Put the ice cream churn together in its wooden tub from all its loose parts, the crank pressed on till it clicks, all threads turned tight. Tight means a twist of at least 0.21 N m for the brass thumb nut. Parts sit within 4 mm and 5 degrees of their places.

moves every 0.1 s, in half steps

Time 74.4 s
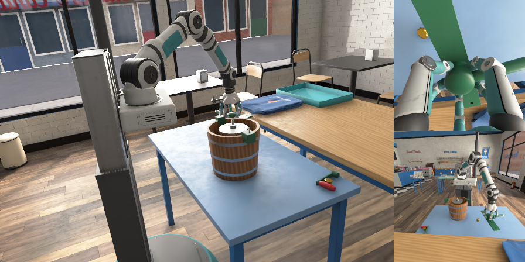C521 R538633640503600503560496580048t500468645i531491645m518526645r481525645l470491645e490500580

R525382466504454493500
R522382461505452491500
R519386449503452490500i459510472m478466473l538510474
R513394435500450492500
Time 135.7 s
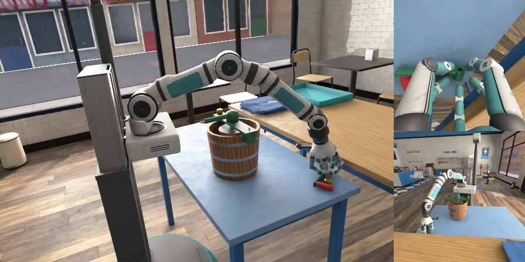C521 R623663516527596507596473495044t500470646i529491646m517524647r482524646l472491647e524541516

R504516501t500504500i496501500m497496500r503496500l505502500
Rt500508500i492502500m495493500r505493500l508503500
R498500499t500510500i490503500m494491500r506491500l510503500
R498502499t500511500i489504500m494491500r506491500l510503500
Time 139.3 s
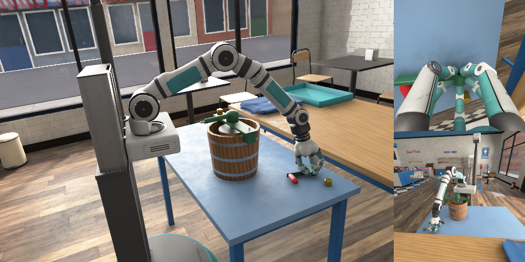C521 R609665522523596486566474430023t500481644i516494644m511514644r488518645l483495644e521534526

Rt500499500i499500500m500499500r500499500l501500500
R498494499i501500500m500501500r500501500l499500500
R498494499501500498500
Rt500500499i501500499m500501499r500500499l500500499
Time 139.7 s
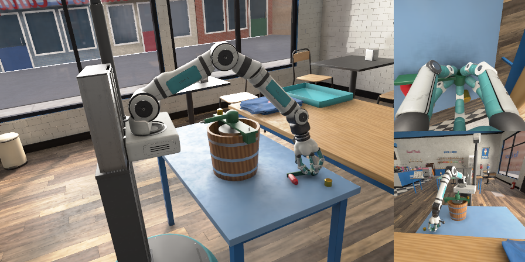C521 R609664522524596486566473430027t500480644i517493644m512515645r487520646l481494644e520534526

Rt500499499i501500499m501501499r500500499l500500499
Rt500495500i506499500m503504500r498503499l495498500
Rt500491502i508498502m505508501r496504500l491497501
Ri509498502m504507502l491497502
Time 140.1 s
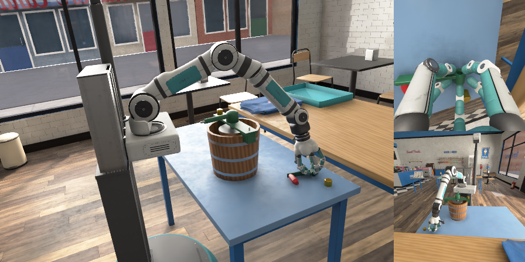C521 R609664522524596486566473430037t500473645i523492644m515520645r484523646l476492644e520534525

R498494499i507499502m503505502l494498502
R493476502t500498501
R487458502501504502500t500497501i505499501m502503501r498502501l496499501
R477452493510514509500t500494501i507498501m504506500r496505501l493498501
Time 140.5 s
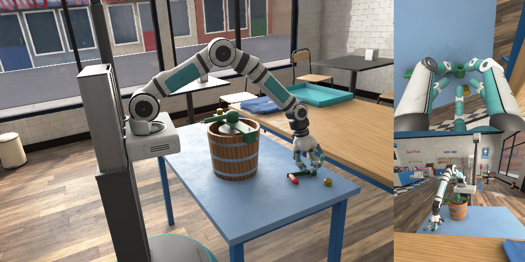C521 R607658522522597486564475428045t500469646i529491646m518524647r482525646l471491646e518530526

R468456480518524518500t500491500i510497501m506508500r494507500l491497500
R463466470525532526500t500491500i509497500m506508500r495507500l491497500
R462476468533534529500i506498500r496505500
R464482468538532526500
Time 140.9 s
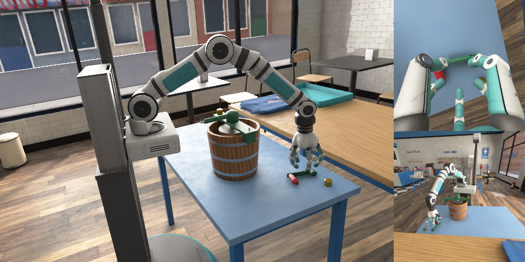C521 R599652517503600504548502412064t500460646i538488646m524532647r477532647l462488646e517527518

R466482467541532525500
R466484467544530521500
R465486469544528520500
R467484471545526516500
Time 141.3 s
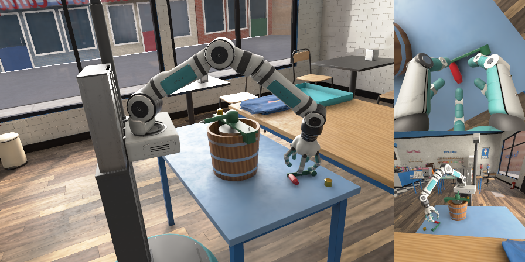C521 R592649511492593536525537411066t500459646i539488646m524533647r476533647l461488646e517529506

R471486472546524514500
R473494477543522511500
R477504485536518506500
R484518497522512504500
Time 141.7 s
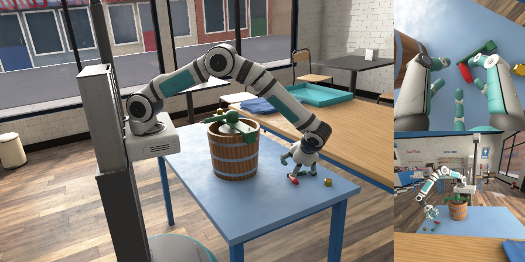C521 R587648508494578563508563423066t500459646i539488646m524533647r476533647l461488646e516533495

R491530508
R495522509
hold
hold
hold
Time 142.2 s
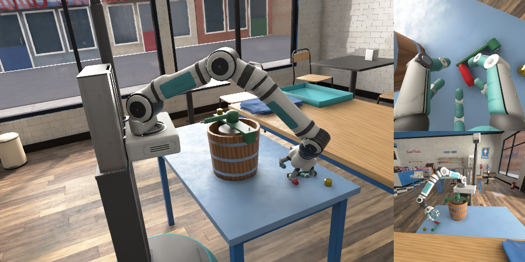C521 R586652509494577564507564424066t500459646i539488646m524533647r476533647l461488646e517536494

R498512501
R499524502501498498500
R498530506
R497530510
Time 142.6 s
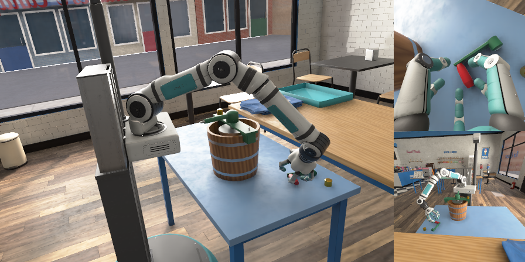C521 R586656510494577564508564424066t500459646i539488646m524533647r476533647l461488646e519539493

R497526511
R497522510
R498512506
hold
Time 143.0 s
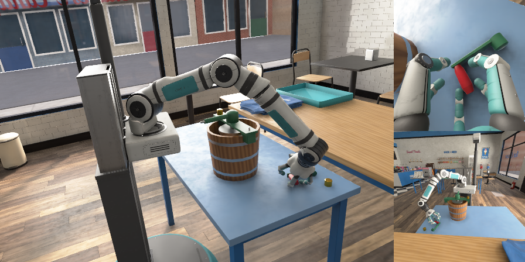C521 R586661512494577564508564424066t500459646i539488646m524533647r476533647l461488646e520542494

hold
Rt500501500i499500500m499499500r501499500l501500500
Rt500505500i495501500m497496500r503496500l505501500
Rt500508500i492502500m495493500r505493500l508502500
Rt500511500i490503500m493491500r507491500l510503500
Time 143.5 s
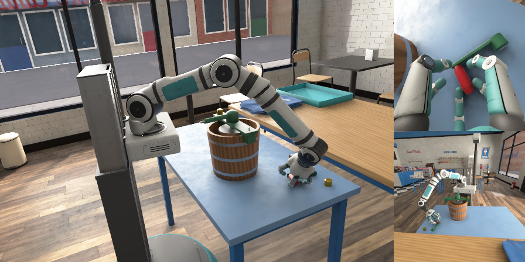C521 R586661512494577564508564424055t500465646i534489646m521529647r479529647l466489647e520542494

Rt500503499i496501499m497496499r503496499l504501499
Rt500509496i486505494m491488494r509488494l514505494
Rt500516491i477508487m484480486r516480486l524508487
Rt500522489i471510482m480474481r520474481l529510482
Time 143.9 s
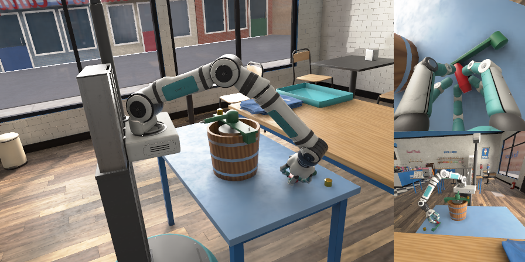C521 R586661512494577564508564424030t500479641i516495639m518516642r482515642l484495639e520542494

Rt500515492i480506487m481480484r519481484l520507487
Rt500509497i486505493m480484487r520486488l514504493
Rt500502501i488505494m482490490r518490491l512504495
Rt500498503i492504497m485494494r515494494l508503497
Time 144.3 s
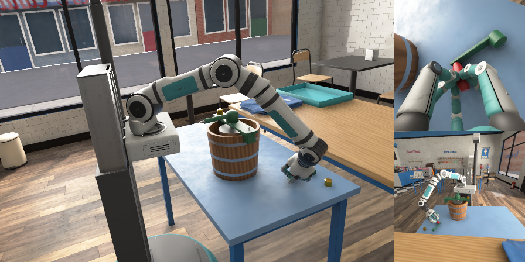C521 R586661512494577564508564424018t500489637i513494639m518509641r483509641l487496639e520542494

Rt500483509i515497508m503511506r497511506l485495508
Ri518496509m503514507r496514507l482494509
Rt500487507i519495509m503515507r497516507
Ri507498502m497513503r500512503l493498502
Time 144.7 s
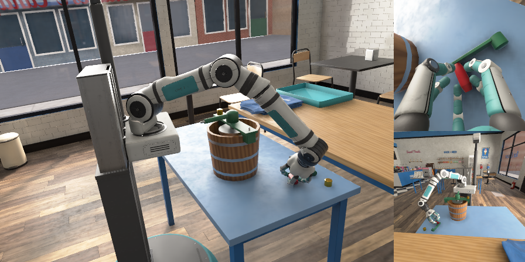C521 R586661512494577564508564424043t500473646i529491648m520523648r479523648l472491648e520542494

Ri500500499m496504500r504504500l500500499
R498498499t500502500i495501499m495497499r506496499l504501499
R499500498t500503499i496501499m495494497r506494497l504501499
R499502496t500511495i486505494m488485492r512485492l514505494
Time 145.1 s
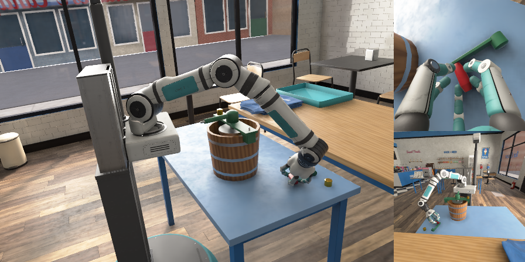C521 R586662511494577564508564424040t500474646i525492646m519522647r481522648l475492646e520542494

R499498498494500500500t500518491i476508486m481477484r519477484l524508486
R499492502486500498500t500520488i473509482m478475480r522475479l527509482
R498488508480500498500t500512493i483505489m480483484r520483484l517505489
R498488508478500498500t500501499i490504494m483491490r517491490l510503494
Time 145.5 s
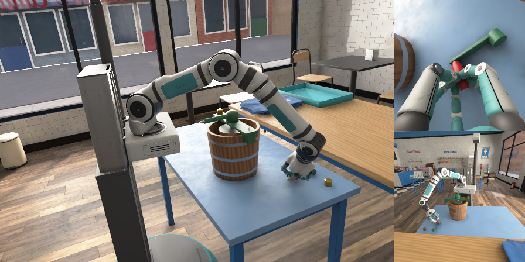C521 R586661512495583555509555417016t500491637i513495640m518509642r482509642l487496640e519538497

R498488508476500497500t500494504i497502498m488498496r512498496l503501499
R497490510474500496500t500490506i503500502m491503499r509504500l497499502
R497490510471500498500r509503499
R497488511471500498500t500490506i511497507m500507504r500507504l490497507
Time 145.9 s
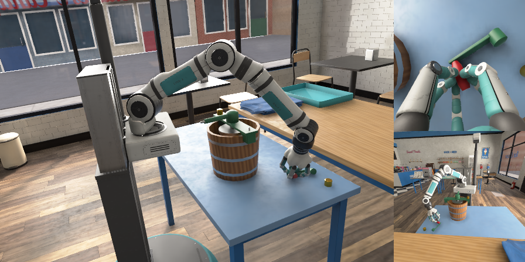C521 R586659513496593537510537408025t500482643i515495642m518512644r482512644l485495641e517530503

R497488511470500497500t500493504i509497506m499507504r500507504l491497506
R496490513468500497500i507498504m498507504r502508504
R498490514466500496500m496506502r504506502l497499501
R497490516466500496500m494505500r506505500
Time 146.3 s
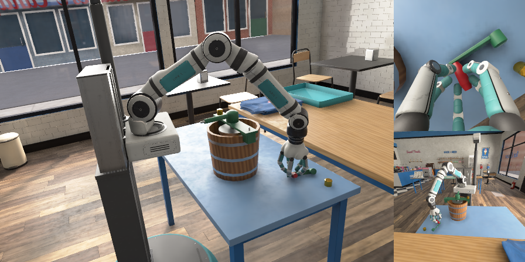C521 R585658515499599514510514401037t500476647i523493647m519520649r481520649l477493647e514524512

R497492516465500498500m492504499r508504499
R495494515465500498500m491502498r509503498
R497496516466500496500r509501498
R495496515466500496500m490499497r510499497
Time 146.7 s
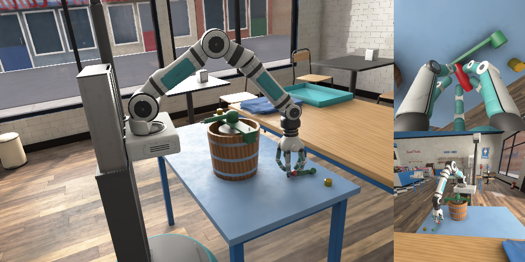C521 R585657518501599488511488401040t500476647i523493647m518524649r482524649l477493646e513521522

R497498516466500496500m490497497r510497497
R497500516466500496500m489496496r511496496
R497500516466500496500m488496496r512495496
R496502513466500496500m488495495
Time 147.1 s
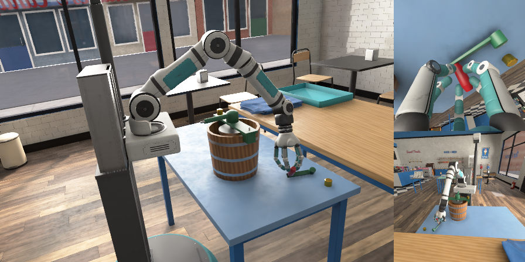C521 R585657521504593463510463408039t500476647i523493647m518523648r482523648l477493646e514523531

R496504513468500497500m487495495r513494495
R496504513470500497500m486495495
R498504512472500496500m486494495r514494495
R498506512474500496500m485494494r515494494
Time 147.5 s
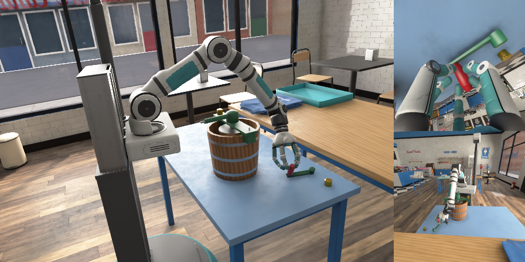C521 R585657524507582443509442419037t500476647i523493647m517521648r482521648l477493646e515529540

R497506510476500497500m485494494
R496508507478500498500m484494494r516494494
R496508505482500499500r517494494
R496508505484500499500m483494494
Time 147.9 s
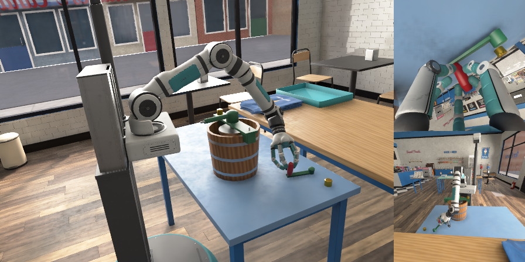C521 R585658525508571430508430429036t500476647i523493647m518521647r483521647l477493646e517535546

R498506501m482494493r518494493
Rr518493493
Rm481494493r519493493
Rr520493493
R497504497500500500500m480493492r520493492
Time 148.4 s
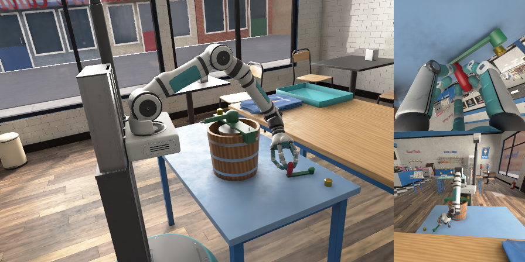C521 R585658526508569428507427432036t500476647i523493647m517520647r483520647l477493646e517537548

R498504499496500501500r521493492
R498504501492500500500m479493492
R497506503488500498500m478493491r522492491
R497506503488500498500t500498500i501499500m479495491r521494491l498499500
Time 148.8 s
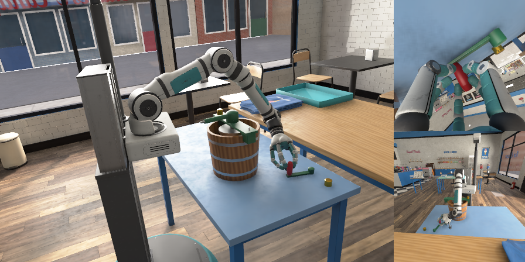C521 R584658527509562422507422438035t500476647i523493647m517520647r483520647l477493646e518541550

R497504503492502500500t500495500i505498500m481499492r519498492l495498500
Rt500492500i508497500m483502492r517502492l492497500
R496502499t500490500i510497500m486507493r515506493l490497500
R498498499t500490500i510497500m488509494r513508494l490497500
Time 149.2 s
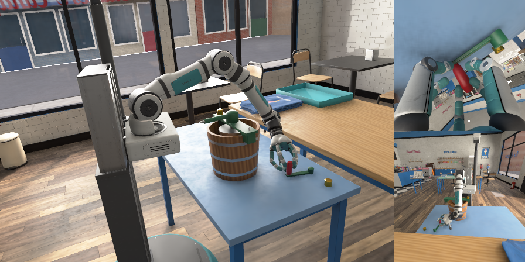C521 R584659527508560421506420440046t500467647i531490647m518524645r483525645l469490646e518543552

Rm488509495r512508495
R498494499t500497500i504499500m489508496r511506496
R498494499m489506497r510503496
Rm490504498r511501497
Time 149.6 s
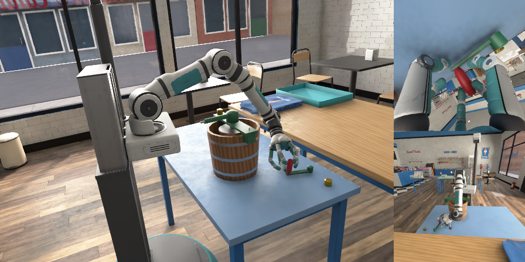C521 R584658528508561421506421440059t500462647i536488647m518532644r482534644l464488646e518543552

Rm490503498r511500497
Rm490502499r511499498
Rm491502499r510498499
Rm491501499r509497499
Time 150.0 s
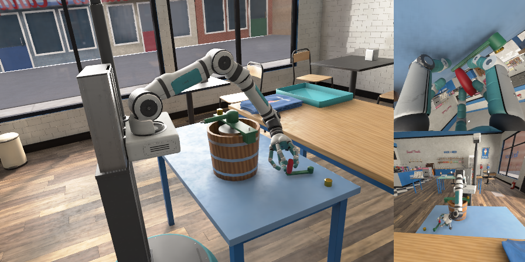C521 R584658528508561421506421440061t500462647i536488647m519534645r483536645l464488646e518543552

Rm491500499r508496499
Rm492500499r507495499
Rm492499499
Rm493499499r506495498
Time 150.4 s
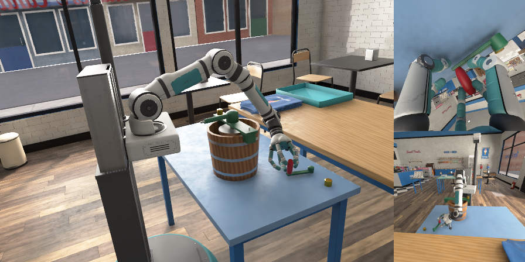C521 R584659528508561421506421440060t500462647i536488647m519533646r482534646l464488646e518543552

Rr506495498
Rm494499499r505495498
Rm495500500r504495499
Rm496500500r503495499
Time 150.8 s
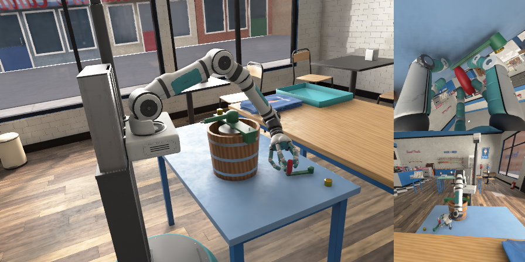C521 R584659528508561421506421440057t500462647i536488647m518531646r481531646l464488646e518543552

Rm497500500r502495499
Rm498500500r502496499
Rm499500499r502497499
Rm500500499r501499499
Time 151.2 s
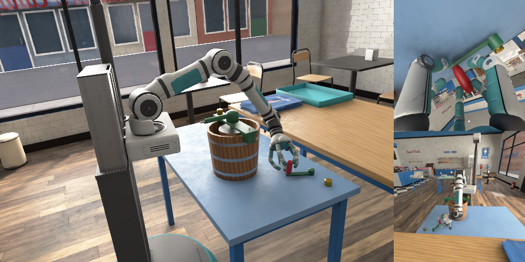C521 R584658528508561421506421440055t500462647i536488647m518531646r480527646l464488646e518543552

R498496499504500501500t500499500m501501499r500500499
R498496501516500503500m502501500r500502500
R496496505527500502500m503501501r498503501
R494496505530500503500m504500501r497503501
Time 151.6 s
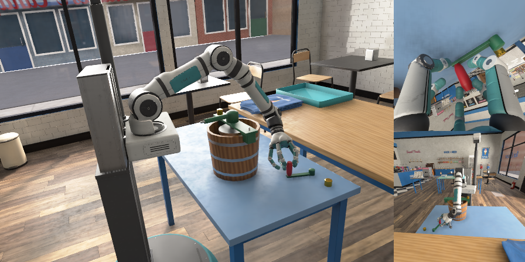C521 R584658529507571430507429430058t500461647i536488647m520531646r480529646l464488646e517538550

R493498504530500503500t500499500i502499500m504501500r496504501l498499500
R495498503524500503500t500495500i505498500m505504500r495506501l495498500
R497498503518500501500i505498500
R497500503510500501500r497504500l496499500
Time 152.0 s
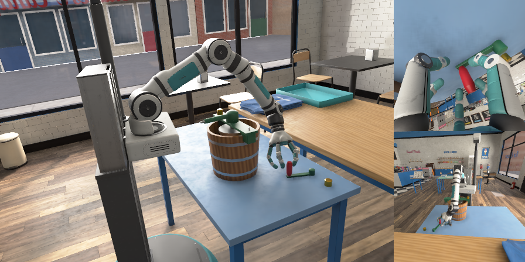C521 R583659531506581442508442419069t500457647i540487647m525534647r475534647l459487647e515531545

R498500501506500500500
hold
hold
hold
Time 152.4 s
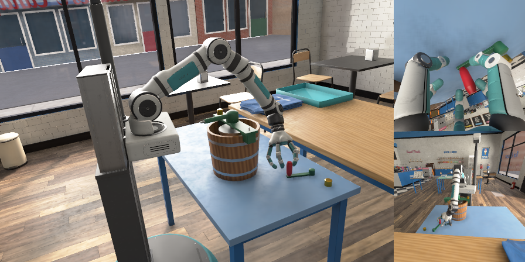C521 R583659531506582444509443418071t500456647i541486647m526535647r474535647l458486647e515531545

R498478508
R498456514502498501500t500502500i498501500m499499500r501499500l502500500
R505438512503492503500t500506500i495502500m497496500r503496500l505502500
R516432501507482504500t500509500i491503500m495493500r505493500l508503500
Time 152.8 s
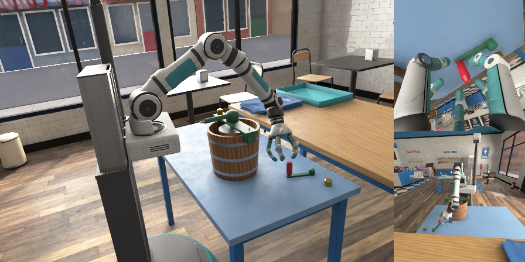C521 R584649534508583445513445418066t500460647i539487647m524533647r476534647l461487647e512525545

R532444476513466506500t500511500i489503500m493491500r506491500l510503500
R544466451517452507500t500506500i490503500m493491500r507491500l511503500
R551486440515444505500t500506500i495502500m497496500r503496500l505501500
R549496442511440503500t500504500i496501500m497496500r503496500l505502500
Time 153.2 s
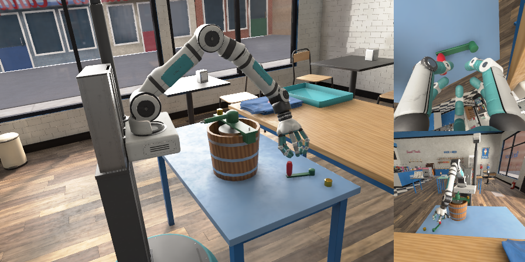C521 R594643524522589460545455423046t500469647i529491647m518525647r482525647l470490647e508517535

R543502448508442509500t500507498i491503497m495493497r505493497l508503497
R541506454506446514500t500501500i498501500m499499500r501499500l501501500
R537508459504452520500t500501500m500500501r500499500l501500500
R532506464505458525500t500499501i503499501m502502501l498499501
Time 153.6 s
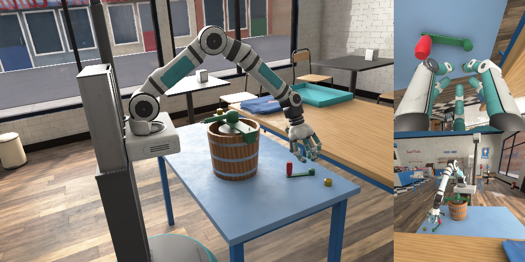C521 R603645515523594474576466445040t500472646i526492647m516523647r484523646l473491646e511519526

R529506467507458527500
R531508465509456526500
R534508462511452526500
R535508460513448527500
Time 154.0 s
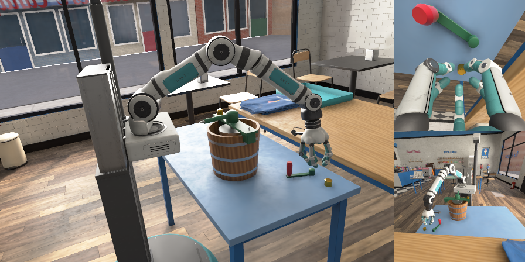C521 R610647508510599486595487473041t500472647i527491647m517523646r483523646l473491646e517528519

R535510458516446524500
R535516460516448517500
R531522465514454510500
R519530479509472505500
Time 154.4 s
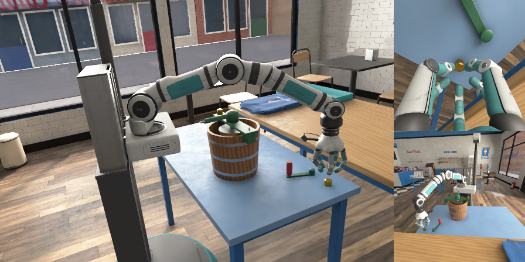C521 R617651500500600499600500507041t500472647i527491647m517523646r483523646l473491646e524544511

R507534492504488501500
R499522498
hold
hold
